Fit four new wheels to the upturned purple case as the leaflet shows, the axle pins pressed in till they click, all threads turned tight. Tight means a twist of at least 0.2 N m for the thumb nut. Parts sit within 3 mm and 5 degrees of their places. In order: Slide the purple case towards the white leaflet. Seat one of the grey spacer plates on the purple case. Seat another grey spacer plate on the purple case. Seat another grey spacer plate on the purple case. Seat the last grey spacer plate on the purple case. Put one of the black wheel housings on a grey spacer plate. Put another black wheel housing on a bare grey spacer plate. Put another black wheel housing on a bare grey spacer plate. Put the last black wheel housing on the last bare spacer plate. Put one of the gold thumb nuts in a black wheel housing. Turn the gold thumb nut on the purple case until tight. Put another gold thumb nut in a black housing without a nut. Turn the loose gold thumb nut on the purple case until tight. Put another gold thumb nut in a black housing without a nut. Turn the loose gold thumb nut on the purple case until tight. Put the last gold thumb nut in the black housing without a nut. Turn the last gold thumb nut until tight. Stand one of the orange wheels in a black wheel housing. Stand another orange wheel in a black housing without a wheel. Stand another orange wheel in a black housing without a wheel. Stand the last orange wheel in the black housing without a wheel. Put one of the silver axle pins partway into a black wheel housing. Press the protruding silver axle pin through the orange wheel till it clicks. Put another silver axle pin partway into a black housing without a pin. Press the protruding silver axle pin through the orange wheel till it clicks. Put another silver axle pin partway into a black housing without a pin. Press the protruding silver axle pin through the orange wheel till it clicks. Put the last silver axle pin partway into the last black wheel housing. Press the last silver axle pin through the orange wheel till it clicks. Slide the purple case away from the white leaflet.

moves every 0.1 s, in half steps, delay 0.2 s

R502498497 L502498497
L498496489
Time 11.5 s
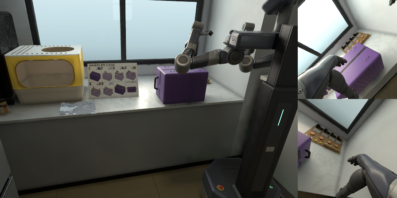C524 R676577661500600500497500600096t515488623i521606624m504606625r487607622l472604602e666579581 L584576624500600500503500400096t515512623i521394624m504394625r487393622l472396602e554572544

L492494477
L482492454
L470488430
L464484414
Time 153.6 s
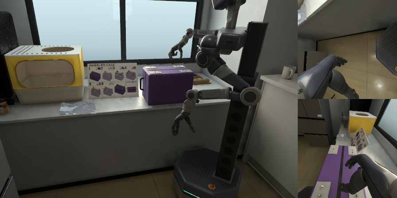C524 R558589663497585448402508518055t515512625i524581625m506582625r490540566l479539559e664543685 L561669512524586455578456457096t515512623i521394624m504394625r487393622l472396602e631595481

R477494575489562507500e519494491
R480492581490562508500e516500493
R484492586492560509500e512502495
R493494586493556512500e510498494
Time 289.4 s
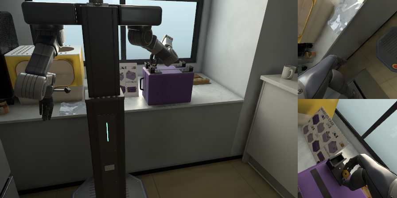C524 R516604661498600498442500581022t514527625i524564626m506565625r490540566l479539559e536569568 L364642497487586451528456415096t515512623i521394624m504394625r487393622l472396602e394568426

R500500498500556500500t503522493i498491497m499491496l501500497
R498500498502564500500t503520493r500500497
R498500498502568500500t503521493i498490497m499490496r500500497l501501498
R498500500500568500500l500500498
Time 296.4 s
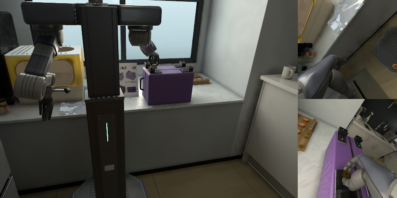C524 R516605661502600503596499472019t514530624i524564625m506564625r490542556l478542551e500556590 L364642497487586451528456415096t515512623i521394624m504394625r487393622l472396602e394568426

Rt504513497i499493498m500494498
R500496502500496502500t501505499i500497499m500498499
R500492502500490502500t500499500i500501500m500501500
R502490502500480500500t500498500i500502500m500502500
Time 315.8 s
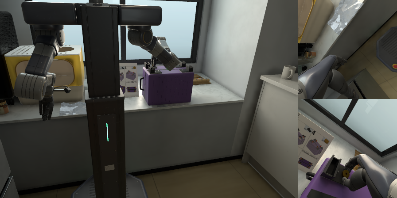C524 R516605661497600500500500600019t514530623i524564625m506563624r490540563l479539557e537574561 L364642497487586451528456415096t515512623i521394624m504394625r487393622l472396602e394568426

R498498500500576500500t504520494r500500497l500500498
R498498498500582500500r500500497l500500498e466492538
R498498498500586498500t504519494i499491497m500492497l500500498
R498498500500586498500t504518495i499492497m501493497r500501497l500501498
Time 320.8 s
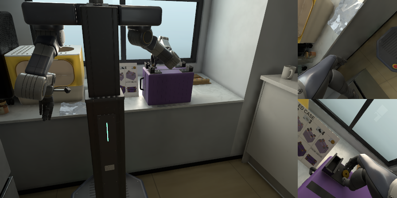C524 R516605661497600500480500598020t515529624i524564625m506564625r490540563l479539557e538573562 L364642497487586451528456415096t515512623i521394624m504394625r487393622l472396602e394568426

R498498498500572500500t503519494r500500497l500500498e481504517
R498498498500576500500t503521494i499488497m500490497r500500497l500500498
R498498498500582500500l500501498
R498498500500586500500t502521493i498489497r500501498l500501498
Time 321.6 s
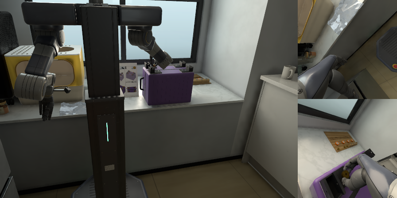C524 R516605661499600503583499556019t513528624i524562625m506562625r491540557l479540552e523571575 L364642497487586451528456415096t515512623i521394624m504394625r487393622l472396602e394568426

R498498500500582500500t504510498i500497499m500497499r499501499l500501499
R498498500498578500500t504514497i499495499m500495499r500502499
R498500500498560500500t505514496m500495498
R498500500500540500500
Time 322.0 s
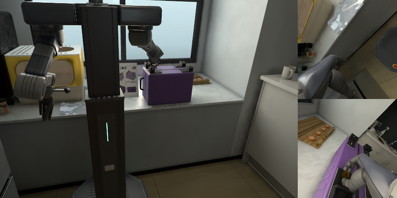C524 R516605661501600503600499496020t513528624i524562625m506563625r490541556l478542551e507561587 L364642497487586451528456415096t515512623i521394624m504394625r487393622l472396602e394568426

R498498500500522500500t505511497
hold
Rt504512497m500493498
Ri499493498
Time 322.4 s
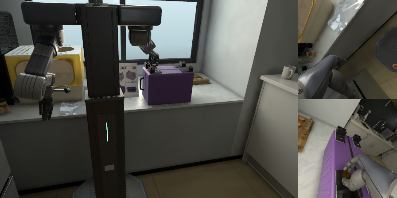C524 R516605661502600502595498470020t514529624i524563626m506564625r490543556l478542551e500554591 L364642497487586451528456415096t515512623i521394624m504394625r487393622l472396602e394568426

Rt503510497i499494498m500494498
R500498500500498502500t501504499i500498499m500498499
R500496500500496502500t500499500i500501500m500501500
R500494500500490502500t500498500i500502500m500502500
R500490500500482502500t501497500i500504500m500503500
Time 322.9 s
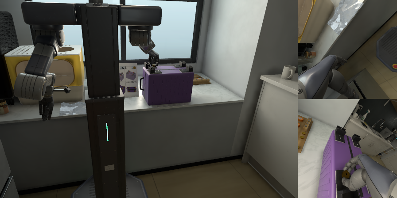C524 R516605661502600502596499471021t514528624i524563625m506564625r490543556l478542551e501555591 L364642497487586451528456415096t515512623i521394624m504394625r487393622l472396602e394568426

R502490498500462502500m500503499e551532480
R502492498500440500500
R501498496498424500500i500502500r500499502l500499501
R501498496498414500500r500499504l500498504
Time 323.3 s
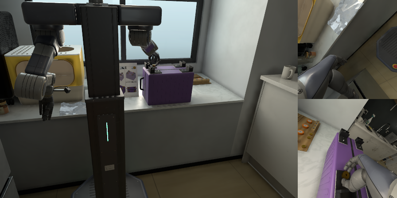C524 R516603662501600503600499492027t514525624i524567625m506568625r490543556l478542551e511562586 L364642497487586451528456415096t515512623i521394624m504394625r487393622l472396602e394568426

R499500496500410502500l501497504
R497502497500410502500r500497504l501499505e567534440
R497502497500410500500r500498503
R497502497500410500500r500499503l500500502
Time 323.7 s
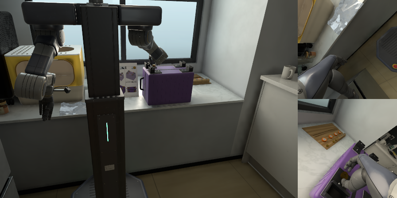C524 R516604662499600502584500554029t514525624i524569625m506568625r490541560l478539555e526571573 L364642497487586451528456415096t515512623i521394624m504394625r487393622l472396602e394568426

R497502497500410502500r500500502l500500502e544512451
R500500498500410502500r500500502
R502498498500410502500t501500500r500500502
R502498500500410502500l500500501
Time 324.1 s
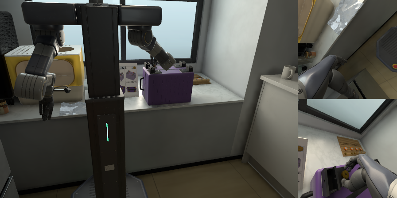C524 R516605661498600501532500595029t514525624i524569625m506568625r490539563l478539558e535574563 L364642497487586451528456415096t515512623i521394624m504394625r487393622l472396602e394568426

R500498500500410502500r500501501
R502496500500412502500r500501501
R500496500500428502500
R500496500502448502500e497472525
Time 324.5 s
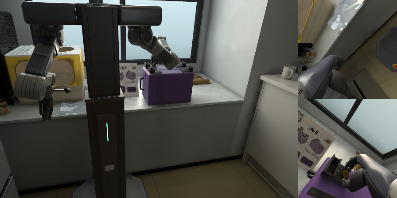C524 R516605661498600499465500594029t515525624i524569625m506568625r490540565l478539559e538570564 L364642497487586451528456415096t515512623i521394624m504394625r487393622l472396602e394568426

R498496498502472502500
R499496496500490500500
hold
hold
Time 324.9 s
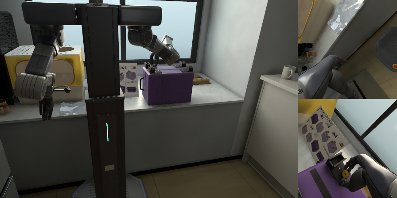C524 R516604661498600499437499578029t515525624i524569625m506568625r490540566l478539559e538566568 L364642497487586451528456415096t515512623i521394624m504394625r487393622l472396602e394568426

R498500498t500501500i500498500m500499500
R500502498500504500500t500504500i500495500m500496500
R500502498500512500500
R499502496500524500500t500503500i500496500m500496500
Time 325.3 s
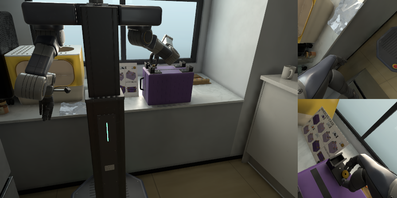C524 R516605661498600499438500578026t515526624i524567625m506567625r490540566l478539559e538566568 L364642497487586451528456415096t515512623i521394624m504394625r487393622l472396602e394568426

R499500496500540500500t500499500i500499500m500501500
R499500496500556500500t501508498i499496499m500498499r500500499l501500499
R498500498500564500500t502517495i499492497m500493497r500500497l501500497
R500498498500568500500t502521493i498489496m500490496
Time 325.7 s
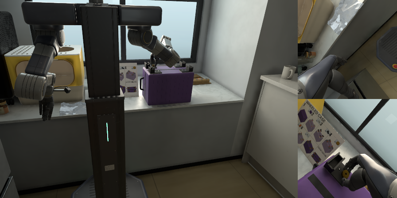C524 R516605661497600499462500593022t515528624i524564626m506565625r490540565l478539559e538570563 L364642497487586451528456415096t515512623i521394624m504394625r487393622l472396602e394568426

R498498498502570500500r500500497e495510495
R498498498502570500500t503520494i498489497r500500497l500500498
R498498500500572500500l501501498
R498498500498578500500r500500497l501501498
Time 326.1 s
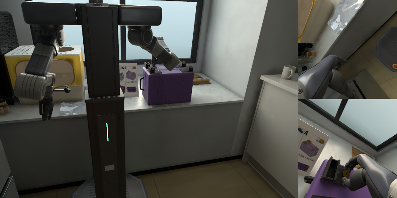C524 R516605661497600501513499599019t514530623i524563625m506563624r490540562l479539556e537574562 L364642497487586451528456415096t515512623i521394624m504394625r487393622l472396602e394568426

R498498500500582500500l500501498
R498498500500586498500i498491497m500492497r500501497l500500498e458486548
R498498500500586498500
R500498500500586500500t504519494l500501498
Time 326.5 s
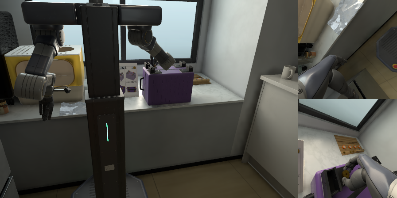C524 R516605661498600503573499569019t514529624i524562625m506563624r491541558l479540553e529573569 L364642497487586451528456415096t515512623i521394624m504394625r487393622l472396602e394568426

R500498500500588500500t504518494r499501499
R500498500498588500500i499492497m500493497r499501499e430452561
R498498500498584500500r499501499
R500498500498578500500t505519494r500501499
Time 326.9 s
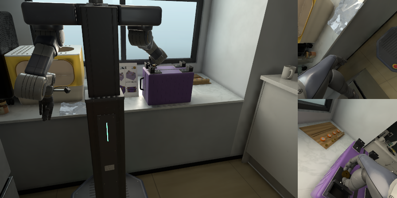C524 R516605661500600503598500519019t513529624i523562625m506563624r490542557l478542551e516566581 L364642497487586451528456415096t515512623i521394624m504394625r487393622l472396602e394568426

R500498500500560500500t507520494m499491497r500501499
R500498498500540500500t507521494i499492498
R500498498500522500500t508521493
Rt508520493
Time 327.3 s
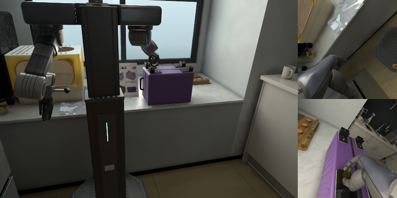C524 R516605662501600503597499474018t512530623i524562625m506564625r490543556l478542551e502556590 L364642497487586451528456415096t515512623i521394624m504394625r487393622l472396602e394568426

Rt507518494i498491497
Rt507516495i498492497m500491497
R500498500t505513497i498494498m500493498
Rt502505499i500498499m500498499
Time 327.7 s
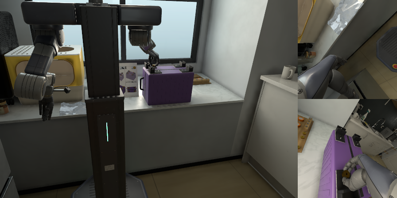C524 R516605662502600503595499470018t513530624i524562625m506564625r490543556l478542551e501554591 L364642497487586451528456415096t515512623i521394624m504394625r487393622l472396602e394568426

R500496500498498502500t500500499i501501500m500501500
R500492500498494502500t500499500i501502500m500502500
R502490500500486500500t501498500i500503500m500503500
R502492498500468500500t501498500i500503500m500503500
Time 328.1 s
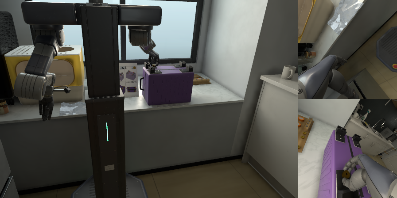C524 R516605662501600502596499472022t513528624i525564625m505566625r490543556l478542551e501554591 L364642497487586451528456415096t515512623i521394624m504394625r487393622l472396602e394568426

R503494495500448500500
R501496494498430502500i500503500m500500499r500499502l500499501e576550456
R499498494498416502500t501499500m501500500r500497503l500499504
R499498496500410500500
